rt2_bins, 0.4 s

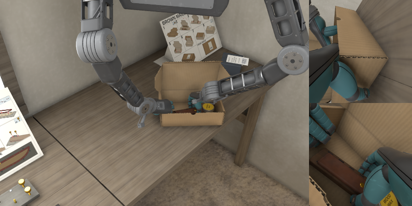R 118 -109 17, 1 1 -100, 87 49 2, 47, tips 15 16 124, 21 78 125, 4 77 125, -13 77 121. L 76 39 26, 65 17 -74, -27 96 -2, 32, tips 15 -23 125, 21 -70 125, 4 -70 125, -13 -70 121. Base. Camera -967 -103 966, 75 13 -65, 17 -98 1

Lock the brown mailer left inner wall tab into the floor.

0 128 128 128 128 128 128 170 128 128 128 128 128 128 128 128 128 128 128 128 121 127 173 117 167 127 128 128 133 128 128 122 128 128 123 128 128 123 128 128 128 128
